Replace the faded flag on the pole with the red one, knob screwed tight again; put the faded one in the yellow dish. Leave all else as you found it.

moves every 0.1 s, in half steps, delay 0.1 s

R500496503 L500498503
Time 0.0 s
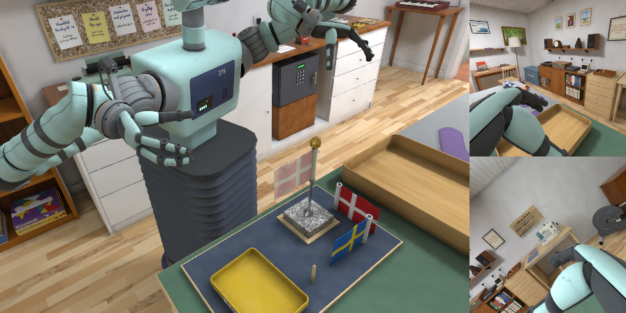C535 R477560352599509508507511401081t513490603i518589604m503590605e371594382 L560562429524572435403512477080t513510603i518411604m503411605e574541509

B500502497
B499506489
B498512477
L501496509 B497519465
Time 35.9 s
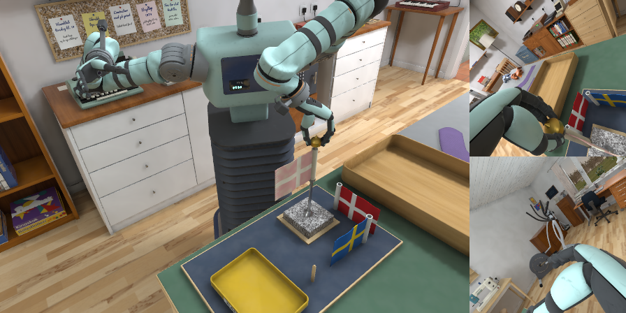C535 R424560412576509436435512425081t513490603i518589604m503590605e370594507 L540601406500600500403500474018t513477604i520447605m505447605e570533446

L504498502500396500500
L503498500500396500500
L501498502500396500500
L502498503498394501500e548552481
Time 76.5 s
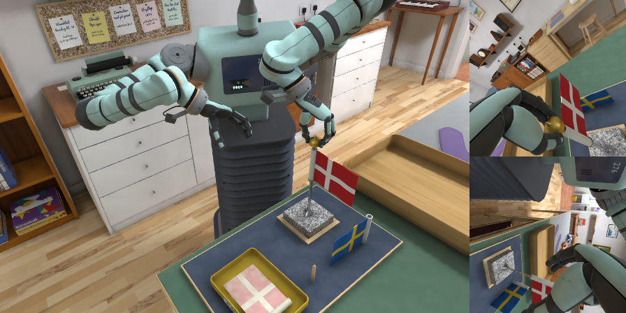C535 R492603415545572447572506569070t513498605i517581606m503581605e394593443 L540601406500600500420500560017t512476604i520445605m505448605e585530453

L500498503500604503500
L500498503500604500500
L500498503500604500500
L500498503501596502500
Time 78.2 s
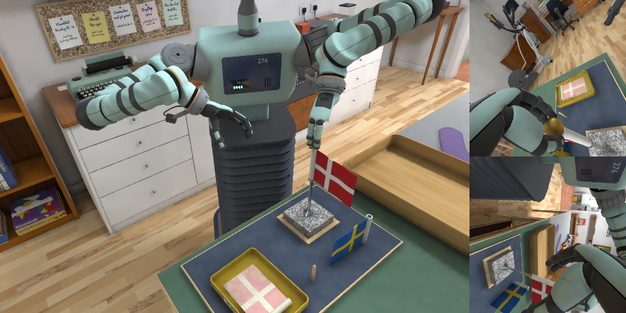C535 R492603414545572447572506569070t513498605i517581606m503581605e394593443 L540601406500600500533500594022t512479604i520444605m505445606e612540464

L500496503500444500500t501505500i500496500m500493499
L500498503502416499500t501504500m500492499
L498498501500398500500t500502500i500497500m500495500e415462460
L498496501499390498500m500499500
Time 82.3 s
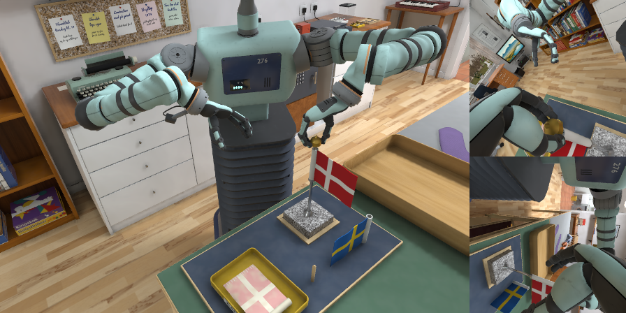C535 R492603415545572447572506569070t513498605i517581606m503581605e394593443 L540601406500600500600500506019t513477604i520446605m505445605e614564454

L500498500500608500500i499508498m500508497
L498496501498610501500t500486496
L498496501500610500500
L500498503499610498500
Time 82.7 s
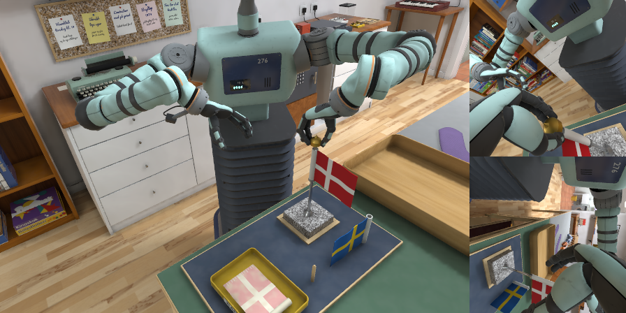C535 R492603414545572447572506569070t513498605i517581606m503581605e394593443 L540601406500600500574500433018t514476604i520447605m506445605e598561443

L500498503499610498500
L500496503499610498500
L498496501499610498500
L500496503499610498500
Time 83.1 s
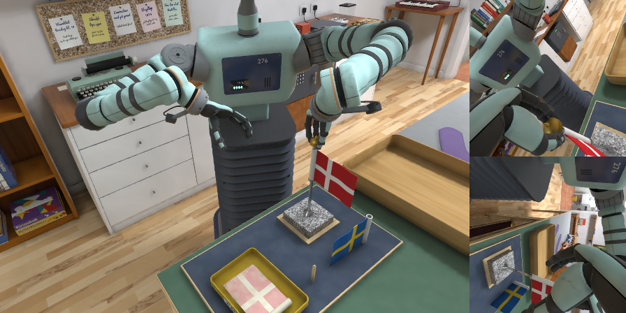C535 R492603414545572447572506569070t513498605i517581606m503581605e394593443 L540601406499600500501500400018t514476604i521447605m506445605e579549440

L500496503499610498500
L502498503497610500500
L502496503497610500500
L502496503499612498500
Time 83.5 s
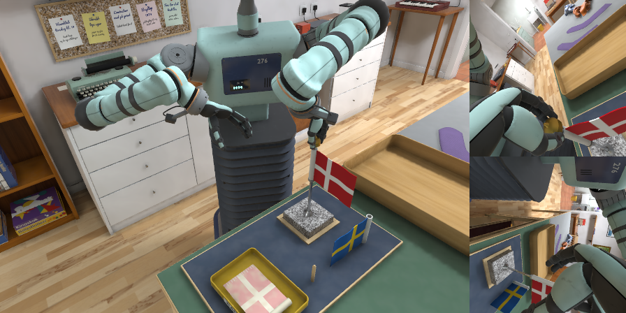C535 R492603414545572447572506569070t513498605i517581606m503581605e394593443 L540601406499600500427500431018t514476604i521447605m506445605e569538443

L501498502499612498500
L501496502497610500500
L500496503498610501500
L500496503498612501500e559484524
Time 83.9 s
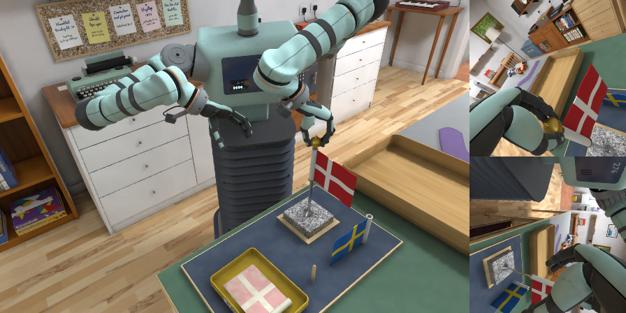C535 R492603414545572447572506569070t513498605i517581606m503581605e394593443 L540601406500600500400500507017t514476604i521447605m506445605e574531448

L501496504498612501500
L501496504500610500500t499486496
L500496503500608500500
L500496503501608502500
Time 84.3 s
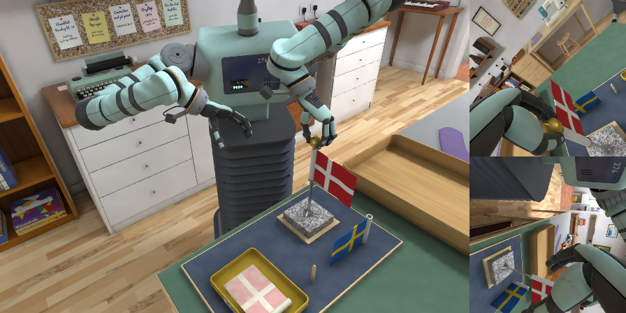C535 R492603414545572447572506569070t513498605i517581606m503581605e394593444 L540601406501600500439500579017t513476604i521447605m506445605e591530455

L501496504501610502500
L502496503500606503500
L502496503500592503500
L502496503500572503500
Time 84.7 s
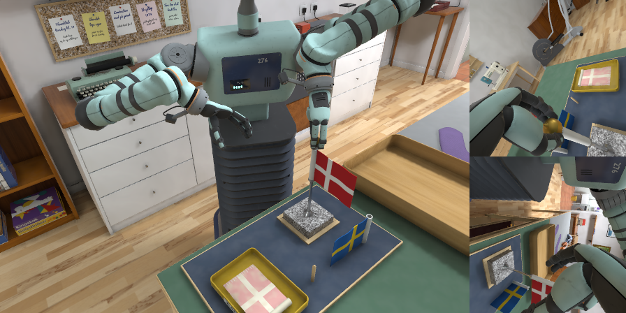C535 R492603414545572447572506569070t513498605i517581606m503581605e394593444 L540601406501600500514500599017t513476604i521447605m506445605e609538462

L501496502500540503500
hold
L501496502500502500500
Lt500488497i499505498m499506498
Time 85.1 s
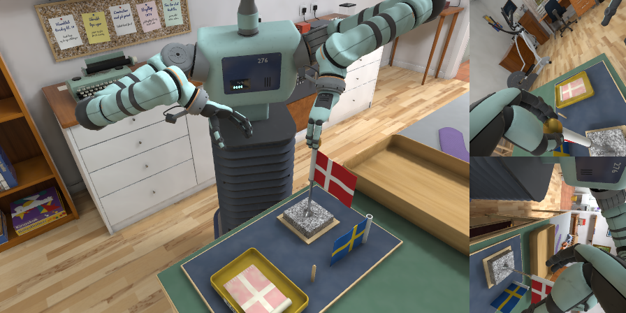C535 R492603415545572447572506569070t513498605i517581606m503581605e394593444 L540601406500600500539500592017t513476604i521447605m506445605e612540464

Lt500491498i499504499
Lt500493499i499503499m499504499
Lt500497500i500501500m500502500
L501496502501498502500t500500499i500500499m501500500
L501498502500496500500t500501500i500499500m501499500
L500498503500490500500t500502499i500498500m501498499
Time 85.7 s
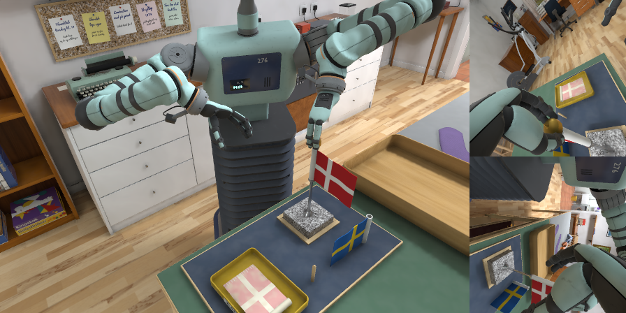C535 R492603415545572447572506569070t513498605i517581606m503581605e394593444 L540601406500600500538500592020t513478604i521446605m506444605e612540464

L501498504500476500500i500497500m500497499
L501498504500458500500t500504500i500494500m500495500
L500498503500430500500i499493500
L498498501500406500500i499495500
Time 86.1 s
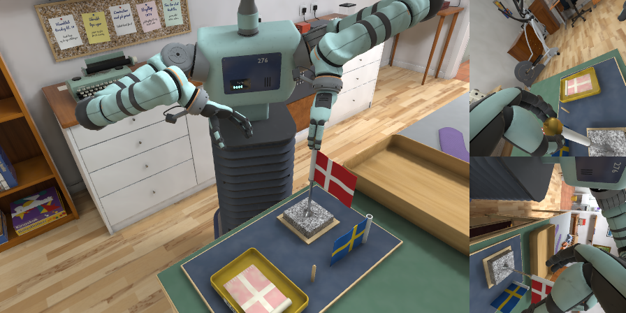C535 R492603415545572447572506569070t513498605i517581606m503581605e394593444 L540601406500600500514500599027t513481604i521442605m506440605e607537461

L498498501500394500500i499498500
L498496501499390498500m499500500
L501496502500390497500i500501500
L501496502500392497500
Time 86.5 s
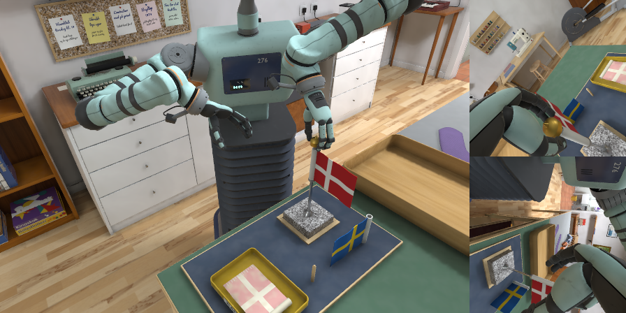C535 R492603414545572447572506569070t513498605i517581606m503581605e394593443 L540601406499600500439500579031t513482604i520438605m506439605e588531453

L502498503499392498500
L501498504500392500500
L502498503500392500500
L502498503502392499500
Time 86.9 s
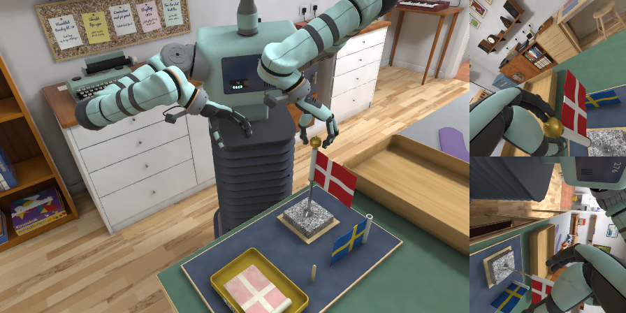C535 R492603415545572447572506569070t513498605i517581606m503581605e394593444 L540601406499600500400499509031t513483604i520439605m505439605e573533447

L501498502500394500500
L501498502500394500500
L502498503500394500500
L502498503500394500500
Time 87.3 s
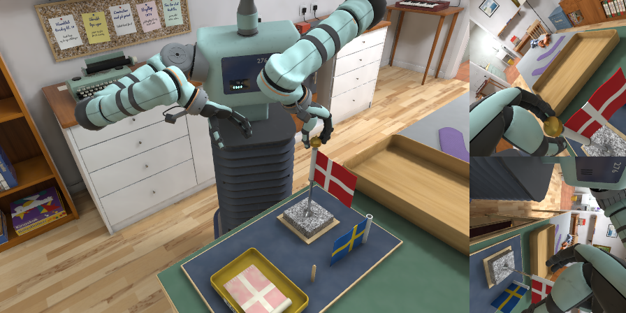C535 R492603414545572447572506569070t513498605i517581606m503581605e394593444 L539601406500600500426500433031t513483604i520439605m505439605e569540442

L503498505500394500500
L505500504500394500500e564562486
L504498502500392500500
L504498502500392500500
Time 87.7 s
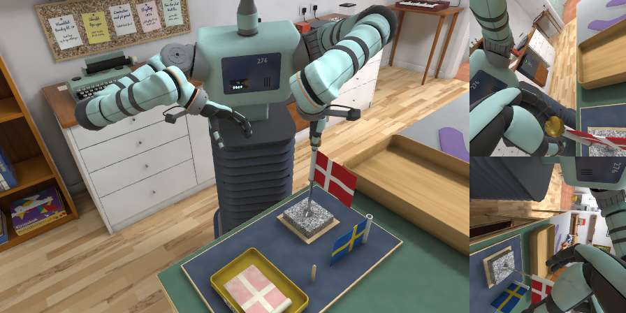C535 R492603415545572447572506569070t513498605i517581606m503581605e394594443 L540601406500600500497500400031t513483604i520439605m505439605e582552440

L502498503498392501500
L501498504498392501500
L501496504498392501500
L501496504498392501500
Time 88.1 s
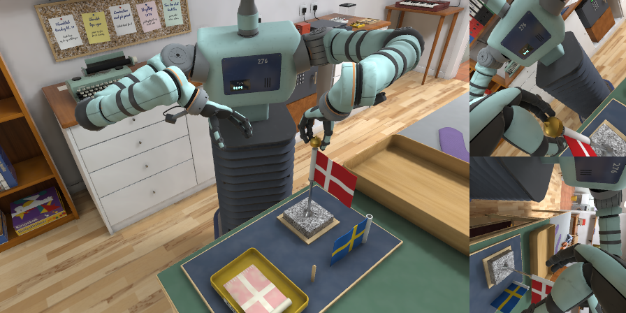C535 R492603415545572447572506569070t513498605i517581606m503581605e394593443 L540601406501600500571500430031t513483604i520439605m505439605e602563445

L500498503498392501500
L500498503498394501500
L500496503497408502500
L498494504497428502500
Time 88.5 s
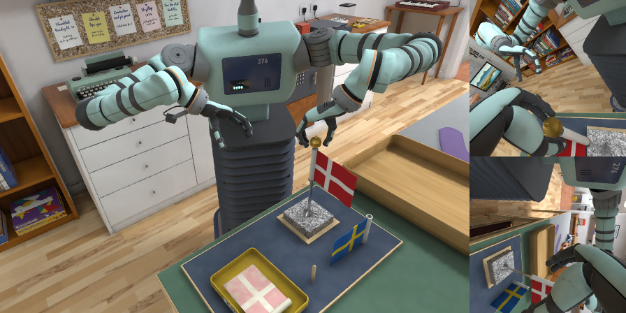C535 R492603415545572447572506569070t513498605i517581606m503581605e394593443 L540602406501600501600499502031t513483604i520439605m505439605e616566456

L497496502498460501500
hold
L498498501498498501500
hold
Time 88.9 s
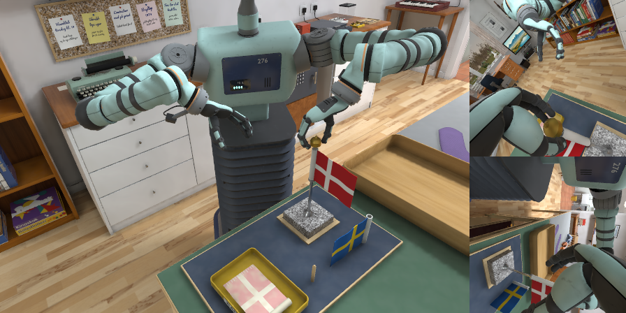C535 R492603415545572447572506569070t513498605i517581606m503581605e394593443 L540601406500600500596500528031t513483604i520439605m505439605e618565458

hold
L501496504
hold
hold
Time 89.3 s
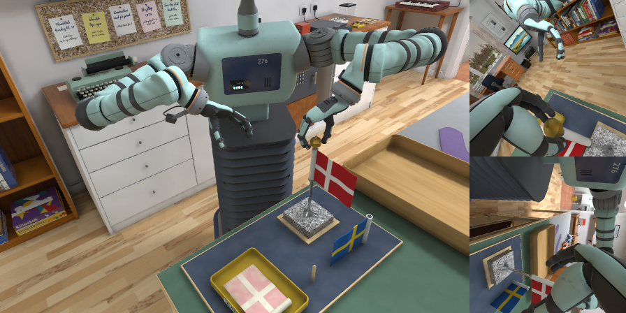C535 R492603415545572447572506569070t513498605i517581606m503581605e394593443 L540601406500600500596500528031t513483604i520439605m505439605e618565458

L501498504
hold
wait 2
Lt500495500i500505500m500505500
hold
